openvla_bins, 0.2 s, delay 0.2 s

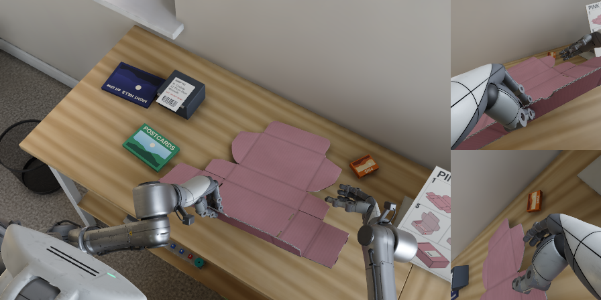R 311 123 1329, -80 -34 49, 57 -18 80, 74, tips 11 6 134, 25 96 135, 6 96 135, -11 97 131. L -22 154 1240, 36 60 72, -52 77 -38, 0, tips 16 -37 133, 24 -50 134, 3 -50 132, -12 -49 130. Base. Camera 1323, 3 -50 -87

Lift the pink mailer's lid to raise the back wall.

138 131 134 91 105 173 182 128 128 128 128 128 128 128 128 128 128 128 128 128 128 128 128 128 128 0 128 128 128 128 128 128 129 127 129 128 128 128 128 128 128
